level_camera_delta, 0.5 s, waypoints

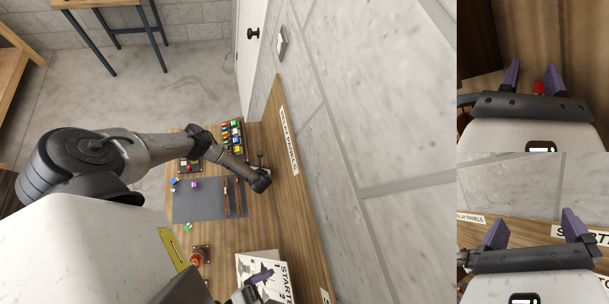R 117 513 -166, 83 -38 42, 38 -17 -91, 94. L 153 887 262, 11 79 61, 98 0 -18, 44. Base. Head 56 69. Camera 906, 0 93 36, 100 0 0

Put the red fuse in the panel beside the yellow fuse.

R500500500 L496500478500540500500 B500500500 E499500
